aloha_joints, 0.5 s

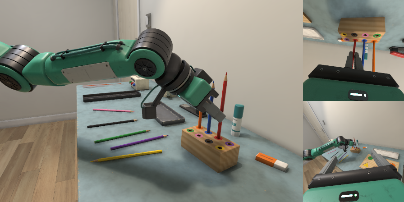R joints 17 37 42 114 -86 91 -24, 507 -474 1104, 73 65 -22, 65 -76 -7, 110. L joints 64 -19 -46 42 1 -63 45, 836 -167 891, 75 -7 -66, 10 100 0, 7. Torso joints 574. Camera 552 -484 1050, 34 89 -30, 93 -36 0
[1.112, -0.339, -0.798, 0.732, 0.009, -1.096, 0.785, 0.06, 0.301, 0.651, 0.726, 1.988, -1.502, 1.584, -0.427, 1.00, 0.574]

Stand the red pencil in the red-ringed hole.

[1.090, -0.342, -0.806, 0.703, -0.009, -1.053, 0.800, 0.00, 0.301, 0.651, 0.726, 1.988, -1.502, 1.584, -0.427, 1.00, 0.574]
